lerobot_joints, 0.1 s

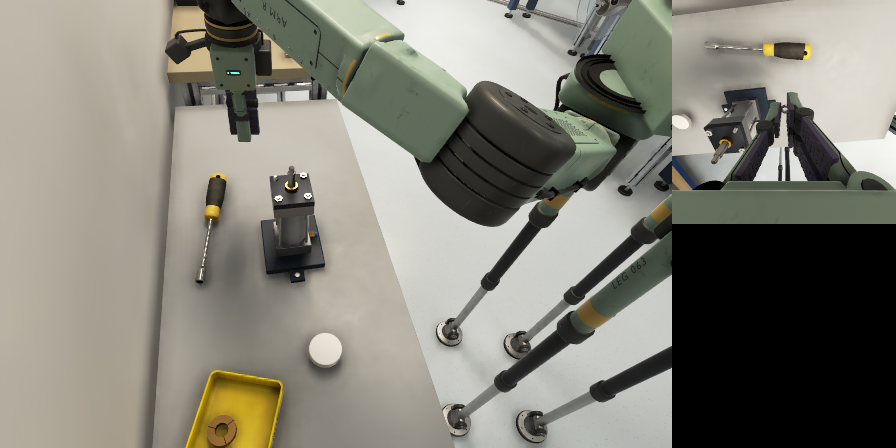R joints -53 113 81 91 66 97 -54, 740 25 181, 0 -1 -100, 21 -98 1, 6. Torso joints 602. Base. Camera 575 513 584, 1 -63 -78, -99 -11 8
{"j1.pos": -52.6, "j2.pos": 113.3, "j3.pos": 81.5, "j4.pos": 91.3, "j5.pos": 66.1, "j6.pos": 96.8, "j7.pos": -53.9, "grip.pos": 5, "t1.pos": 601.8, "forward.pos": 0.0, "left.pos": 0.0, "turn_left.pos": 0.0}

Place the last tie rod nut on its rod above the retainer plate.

{"j1.pos": -55.7, "j2.pos": 115.5, "j3.pos": 78.9, "j4.pos": 91.7, "j5.pos": 63.9, "j6.pos": 99.3, "j7.pos": -78.8, "grip.pos": 4, "t1.pos": 601.6, "forward.pos": -0.1, "left.pos": 0.0, "turn_left.pos": 0.0}
